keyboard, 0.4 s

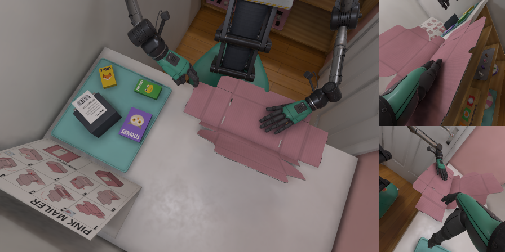R -35 767 414, 2 100 -1, 90 -3 -44, 96, tips 16 -12 123, 24 106 124, 6 106 125, -10 40 67, -21 39 61. L 356 943 307, -29 94 -16, 87 33 37, 31, tips 56 -104 74, 26 -145 95, 5 -155 100, -17 -145 97, -40 -123 85. Base. Camera 1696, -1 96 29, 100 1 0

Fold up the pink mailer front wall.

R> d33 r2 s19 x14 thumb 0 11 1 index 0 -16 1 middle 0 -14 0 L> a3 r15 w1 k1 q1 j2 x10 index 1 2 2 ring 0 -1 -1
